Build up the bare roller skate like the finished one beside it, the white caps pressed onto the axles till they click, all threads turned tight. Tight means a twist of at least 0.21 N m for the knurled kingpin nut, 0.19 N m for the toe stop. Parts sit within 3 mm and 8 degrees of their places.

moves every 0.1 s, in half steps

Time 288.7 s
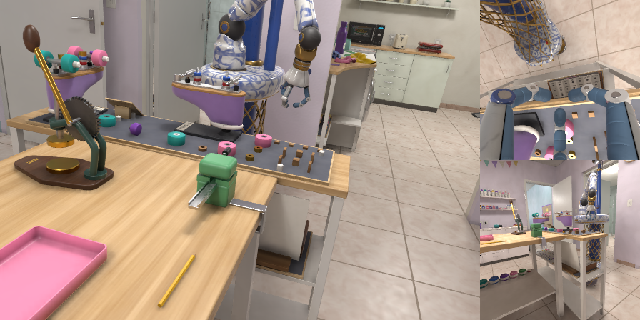C523 R556593588487597518551523417029t500477632i519511632m481511632e544472628

R567584519507456495500e551562475
R555574515505466496500
R545562512504476497500
R534546509504484497500
R521530504501490498500
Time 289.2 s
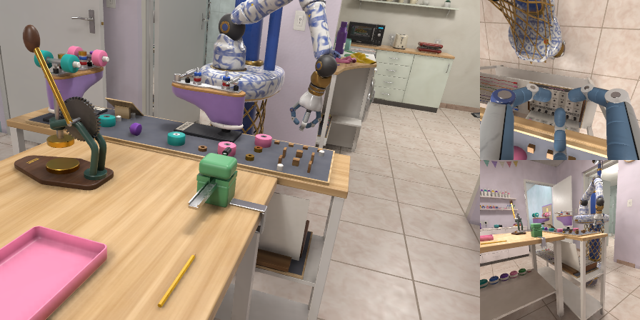C523 R570612592483597520574526438029t500477632i519511632m481511632e555487622

R510516503
R505508503501498498500
R504504500
hold
hold
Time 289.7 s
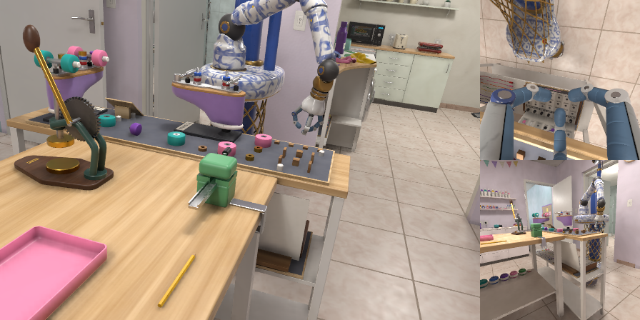C523 R572614592483597520576525440029t500477632i519511632m481511632e556489622

hold
hold
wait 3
R497500501e477494475
Re454490449
Re446494443
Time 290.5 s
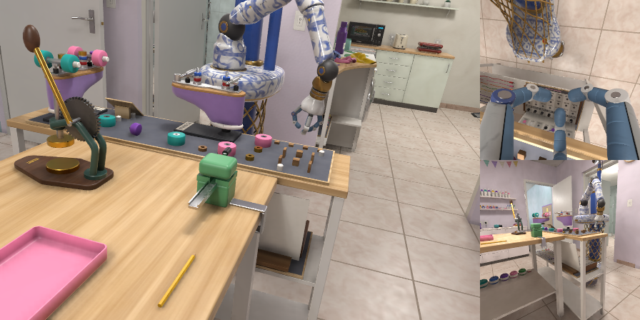C523 R572614592483597520576525440029t500477632i519511632m481511632e551488616

Re445500445
Re445508445
R497500501e444514444
Re442520443
Re441528445
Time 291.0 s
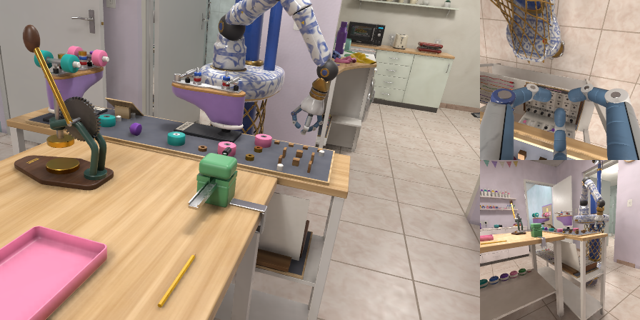C523 R572614593484597519576525440029t500477632i519511632m481511632e536490601

R500500500502500501500e441538445
R499500502e440546446
Re437556447
R503506504499500502500e454560458
R516518508495502509500e508550484
